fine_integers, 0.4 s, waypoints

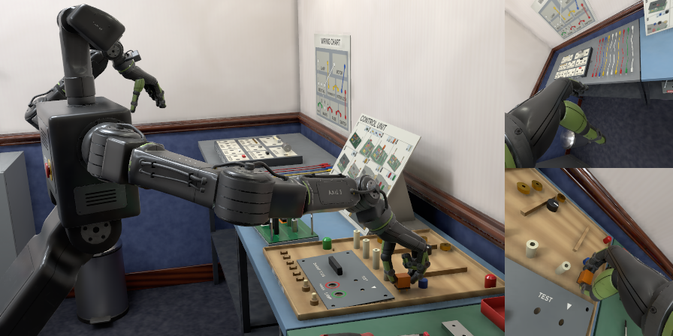R 569 -441 38, -2 -1 -100, 97 -25 -2, 23, tips 16 27 124, 23 65 125, 6 65 125, -10 40 63, -21 39 57. L 300 500 321, -1 0 -100, -94 -35 1, 96, tips 15 12 123, 21 -106 124, 4 -106 125, -13 -107 122, -28 -104 102. Base. Camera -176 -1339 579, 40 88 -25, 90 -42 -5
56893,-44086,3753,-24794,-19213,385,2274,1555,2709,12353,2343,6493,12499,598,6473,12488,-970,3988,6333,-2112,3934,5725,29967,50006,32148,25731,-17941,-44,9600,1506,1199,12309,2109,-10565,12424,399,-10619,12530,-1252,-10690,12154,-2813,-10437,10222,0,0,0

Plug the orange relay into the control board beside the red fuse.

56893,-44080,3760,-24793,-19214,385,774,1715,5063,11524,2243,5293,12099,598,5273,11988,-967,3983,5891,-2013,4033,5484,29950,50019,32148,25729,-17940,-30,9600,1506,1199,12309,2109,-10565,12424,399,-10618,12530,-1252,-10690,12154,-2813,-10437,10222,19,6,-2
